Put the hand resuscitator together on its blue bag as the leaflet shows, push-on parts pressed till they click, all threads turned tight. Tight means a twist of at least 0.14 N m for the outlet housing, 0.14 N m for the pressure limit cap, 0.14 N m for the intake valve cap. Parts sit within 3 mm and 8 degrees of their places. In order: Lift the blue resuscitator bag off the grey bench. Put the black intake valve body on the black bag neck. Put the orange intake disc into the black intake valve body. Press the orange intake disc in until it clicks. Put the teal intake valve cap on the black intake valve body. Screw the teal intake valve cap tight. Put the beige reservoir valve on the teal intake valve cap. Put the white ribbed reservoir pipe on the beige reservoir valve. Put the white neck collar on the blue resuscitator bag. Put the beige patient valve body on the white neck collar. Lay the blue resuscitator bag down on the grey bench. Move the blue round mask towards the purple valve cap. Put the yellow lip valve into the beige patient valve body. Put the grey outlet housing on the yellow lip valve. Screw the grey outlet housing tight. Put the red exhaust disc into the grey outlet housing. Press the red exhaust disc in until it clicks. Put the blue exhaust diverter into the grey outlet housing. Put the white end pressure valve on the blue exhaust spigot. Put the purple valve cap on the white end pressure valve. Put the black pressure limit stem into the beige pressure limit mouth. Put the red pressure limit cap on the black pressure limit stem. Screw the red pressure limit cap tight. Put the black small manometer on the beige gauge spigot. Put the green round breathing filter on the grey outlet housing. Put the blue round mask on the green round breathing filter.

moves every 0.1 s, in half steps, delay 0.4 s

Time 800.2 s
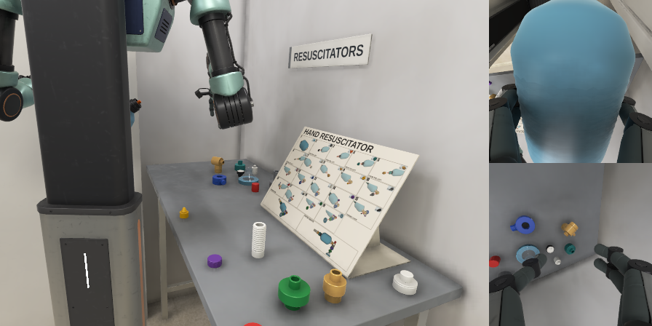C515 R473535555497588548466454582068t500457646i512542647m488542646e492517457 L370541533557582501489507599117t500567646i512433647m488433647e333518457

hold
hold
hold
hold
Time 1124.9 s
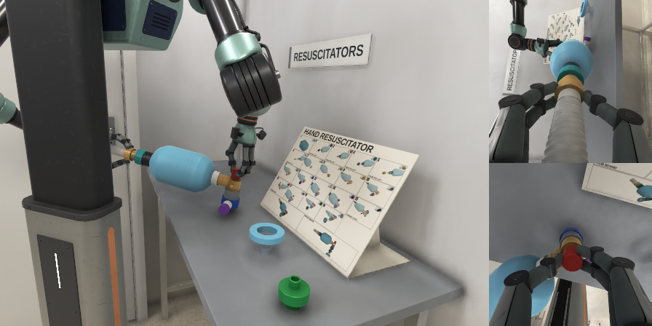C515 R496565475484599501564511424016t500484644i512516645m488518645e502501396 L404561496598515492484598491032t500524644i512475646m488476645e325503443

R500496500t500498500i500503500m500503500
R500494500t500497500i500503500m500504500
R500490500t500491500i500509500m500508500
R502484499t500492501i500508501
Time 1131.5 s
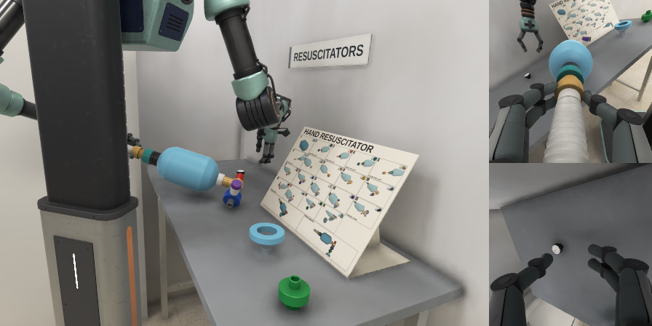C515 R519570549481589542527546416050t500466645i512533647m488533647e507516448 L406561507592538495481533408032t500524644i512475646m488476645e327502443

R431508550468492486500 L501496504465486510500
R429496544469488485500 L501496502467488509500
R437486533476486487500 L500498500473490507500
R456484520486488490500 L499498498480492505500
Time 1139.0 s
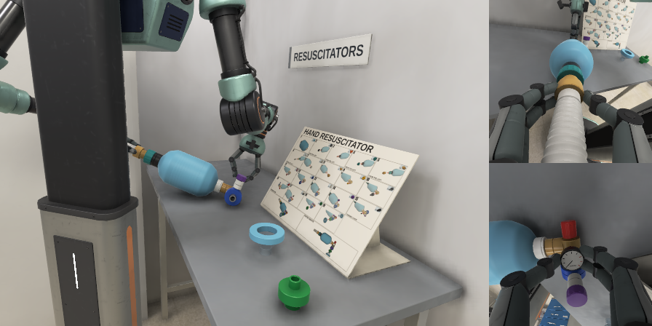C515 R499579505468594485594530487023t500480643i512520646m488520646e499518436 L406561510587548491501479402032t500524644i512475646m488476645e328504446

R500500500
R499504498500502500500
R497506499
R497508497t500536480i500468485
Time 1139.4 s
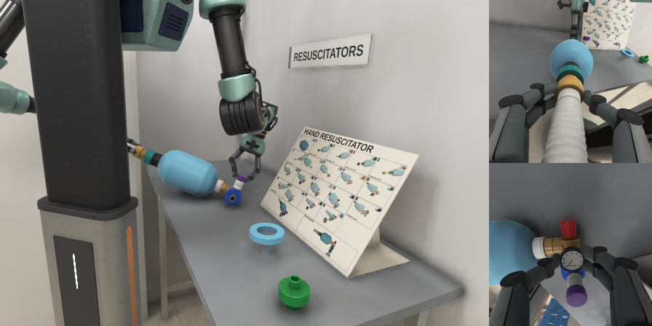C515 R499578505468594486594530487023t500480643i512520646m488520646e499518436 L406561509587548491501480402032t500524644i512475646m488476645e328504446

R497508497
R497508497
R497508497
R495510498
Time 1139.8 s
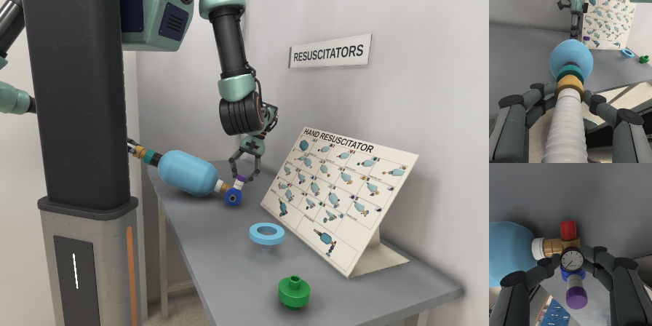C515 R499579505468594486594530486023t500480643i512520646m488520646e498518436 L406561509587548491501479402032t500524644i512475646m488476645e328504446

R494514496
R494516496
R495512498
R495510498
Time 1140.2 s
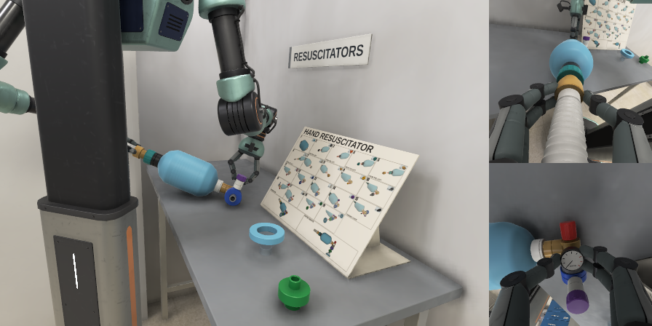C515 R499581505468594486594530486023t500480643i512520646m488520646e498518436 L406561509587548491501479402032t500524644i512475646m488476645e328504446

R495514498
R494518496
R494520496
R492524496t500537478i500469486m500469486
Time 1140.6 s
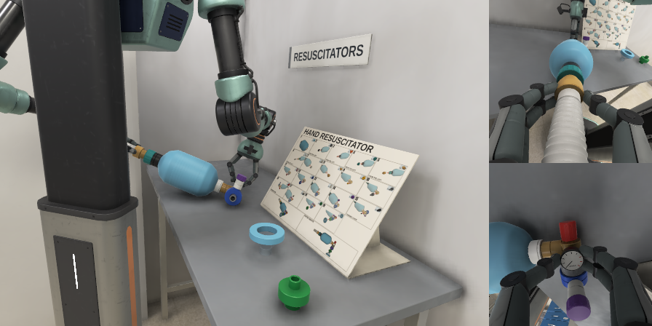C515 R498583504468594486594530486023t500480643i512520646m488520645e496518436 L406561509587548491501479402032t500524644i512475646m488476645e328504446

R492524494
hold
R502500499
hold
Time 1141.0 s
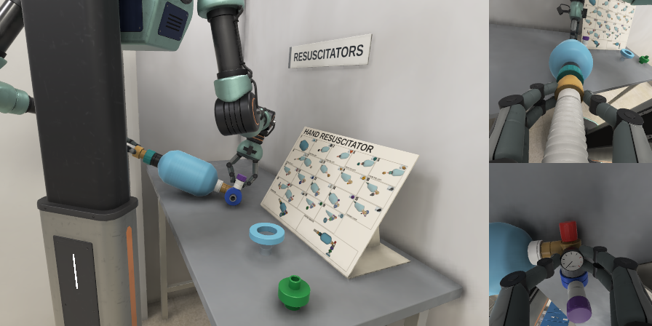C515 R497583504468594486594530487023t500480643i512520645m488520645e496518437 L406561509587548491501479402032t500524644i512475646m488476645e328504446

hold
hold
hold
hold
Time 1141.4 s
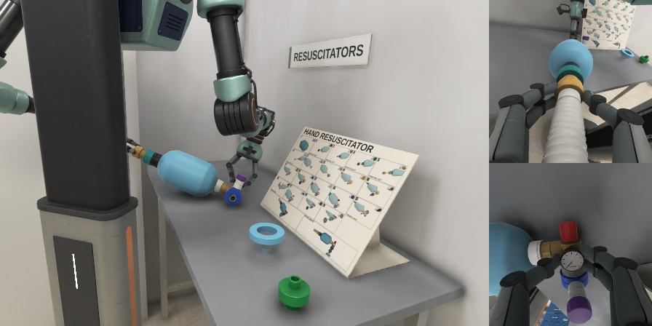C515 R497583504468594486594530486023t500480643i512520646m488520645e496519437 L406561509587548491501480402032t500524644i512475646m488476645e328504446

hold
R503500497
R506496498
R506496498
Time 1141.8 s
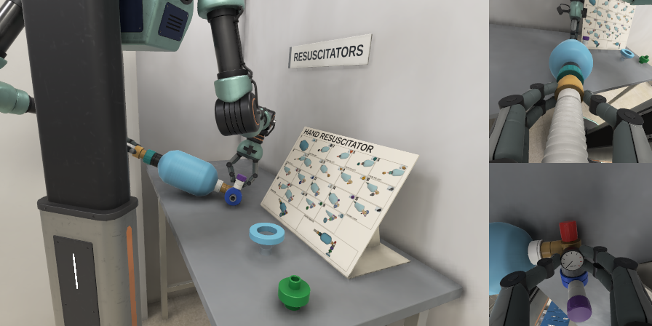C515 R497583504468594486594530486023t500480643i512520646m488520646e496519437 L406561509587548491501480402032t500524644i512475646m488476645e328504446

R504494499
hold
hold
hold
R502498499t500520491i500483494m500483494
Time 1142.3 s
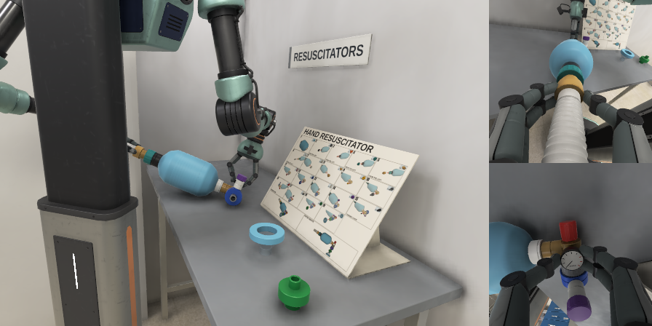C515 R498583504468594486594530486023t500480643i512520646m488520646e497518436 L406561509587548491501480402032t500524644i512475646m488476645e328504446

R500500500t500501500i500499500m500499500
Rt500499500i500501500m500501500
R499498498t500498500i500503500m500503500
R501498497t500498500i500503500m500504500
R501496497t500493500i500509500m500509500
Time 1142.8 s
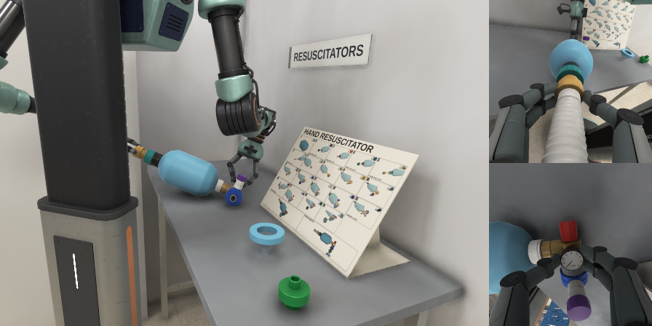C515 R498583504468594486594530486024t500479644i512520646m488521646e497518436 L406561509587548491501480402032t500524644i512475646m488476645e328504446

R504492499500498500500t500490501i500509500
R504484501t500492501
R510470503t500496501
R513462502
R511474500
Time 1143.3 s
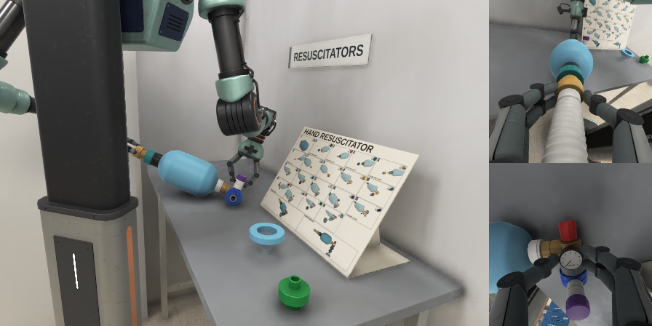C515 R498583504468594486594530486034t500474644i512525646m488526646e497518436 L406561509587548491501480402032t500524644i512475646m488476645e328504446

hold
R500498500
hold
L499498498500500500500
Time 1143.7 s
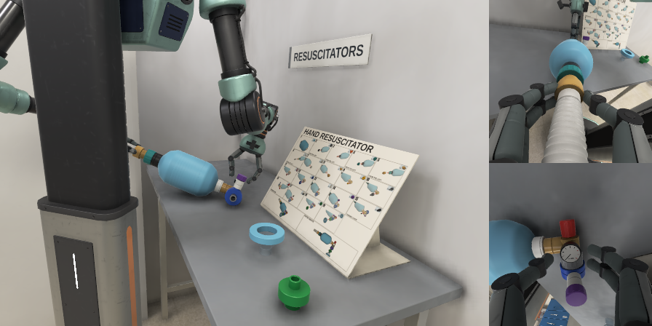C515 R500578505468594486594530487048t500467645i512532646m488531646e500518436 L406561509587548491501480402032t500524644i512475646m488476645e328504446

hold
R501488491502502499500
R505470477502504499500
R503448461502504499500
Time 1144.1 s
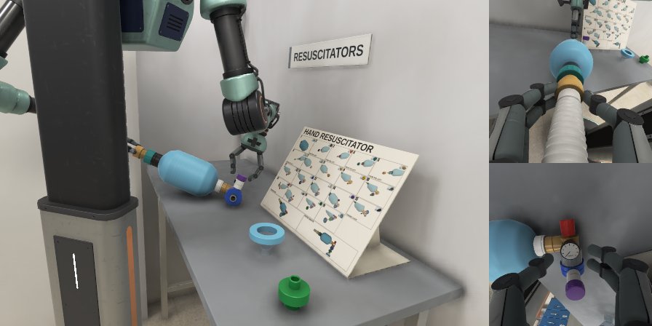C515 R501576505468594486594530487048t500467645i512532646m488531646e500518436 L406561509587548491501480402032t500524644i512475646m488476645e328504446

R498428446502504499500
R487420439
R477420434500498500500
R472432444497496503500
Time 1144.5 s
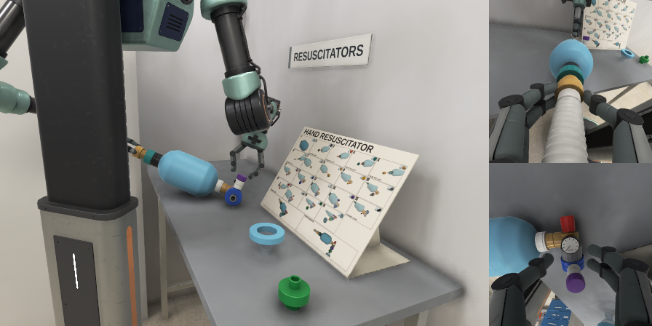C515 R501572502468594487594530486048t500467645i512532646m488531646e502517434 L406561509587548491501479402032t500524644i512475646m488476645e328504446

R474448456497496503500
R484468472497496503500
R493486487
hold
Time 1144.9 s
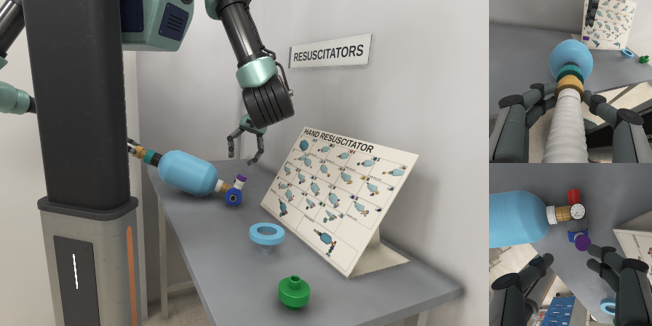C515 R498557490469594488595529486048t500467645i512532646m488531646e512510420 L406561509587548491501479402032t500524644i512475646m488476645e328504446

hold
hold
hold
hold
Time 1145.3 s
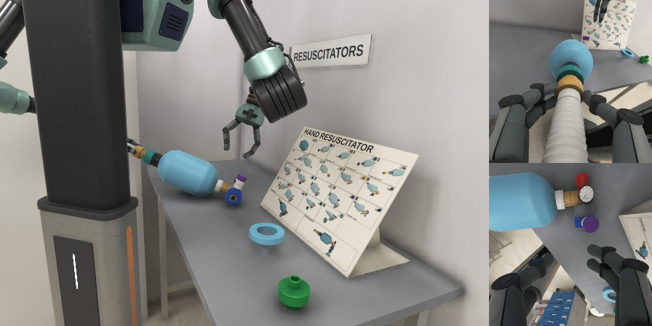C515 R496551485468594486594531487048t500467645i512532646m488531646e518505415 L406561509587548491501479402032t500524644i512475646m488476645e328504446

L498498501
L497498503 B499499499
L496500506 B498498498
L494498506500498500500 B496498497
L494498506 B495498496
R499498496 L492498507500498500500 B495497496
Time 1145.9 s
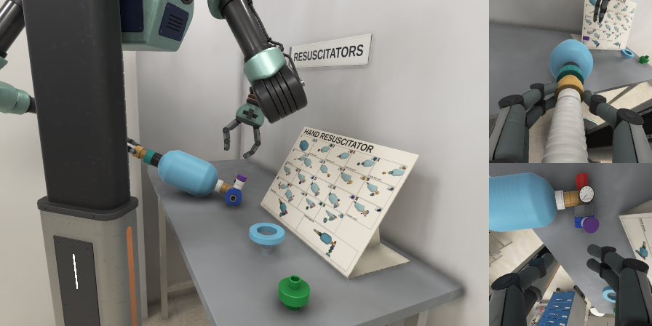C515 R496551486468593486594531487048t500467645i512532646m488531646e518505415 L406561509587548491501479402032t500524644i512475646m488476645e328504446

L491498510 B494496495
L489498512500498500500 B493496494
L489498517500496500500 B492496493
R499500498 L486500515 B492495493
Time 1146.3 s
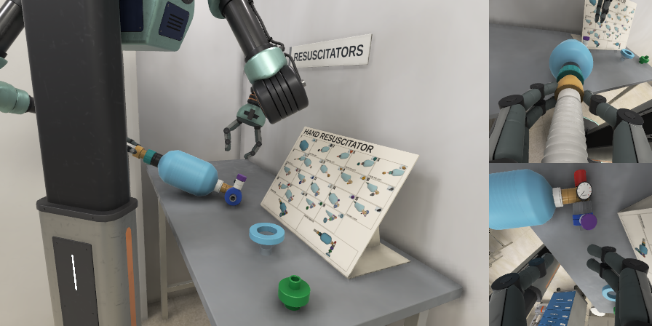C515 R497551483467593486594531486048t500467645i512532646m488531646e518505413 L406561510587548491501479402032t500524644i512475646m488476645e327504446

L485498518500496500500 B491494493
L486498520 B489494492
L484498521502496499500 B489494491
L482498521502496499500 B488493490
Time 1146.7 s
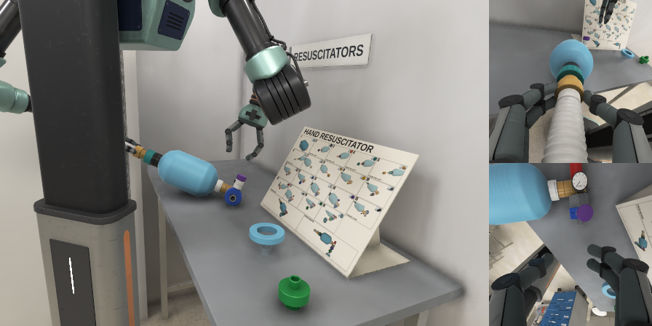C515 R498551479467594487594531484048t500467645i512532646m488531646e518505408 L406561510587548491501479402032t500524644i512475646m488476645e326504447

L483498523500496500500 B488493489
L481498526500496500500 B487493489
L480498526500494500500 B486492489
L480498526 B486491489
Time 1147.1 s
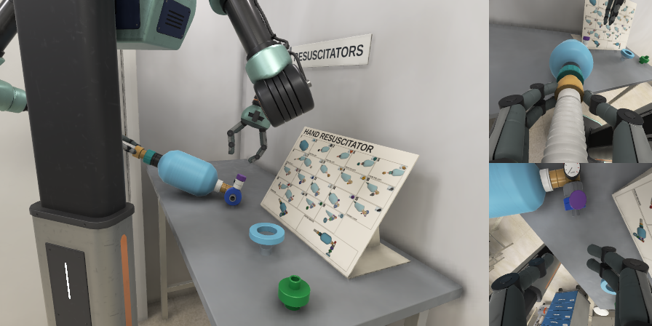C515 R500551472467594487594531482048t500467645i512532646m488531646e518505401 L406561510588548491501480402032t500524644i512475646m488476645e324503448

L480498528500494500500 B486491488
L480498528 B486492488
L478498529500494500500 B485492487
L479498531500494500500 B484491487
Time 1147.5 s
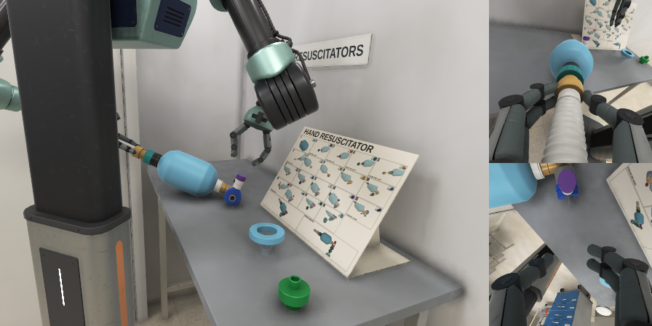C515 R502551463467594488593531479048t500467645i512532646m488531646e518505392 L406561510588547491502479402032t500524644i512475646m488476645e323502449

L476498529500494500500 B484491487
L476498529503494501500 B484491487
L476498529 B484491487
L477498531500494500500 B484491487
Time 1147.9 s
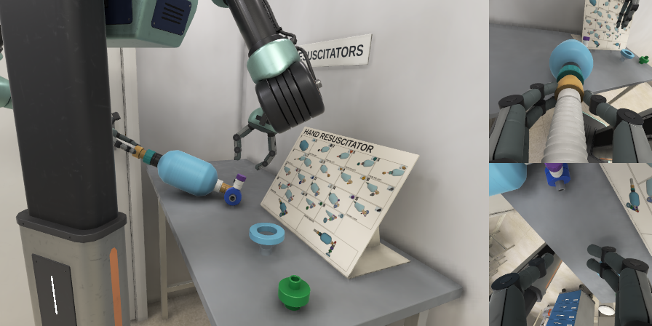C515 R505551454466593490592531476048t500467645i512532646m488531646e518505382 L406561510588548491502479402032t500524644i512475646m488476645e322500450

L477498531500494500500 B484491487
L479498531500494500500 B485491487
L477498531500494500500 B485491487
L478498529500494500500 B485491487
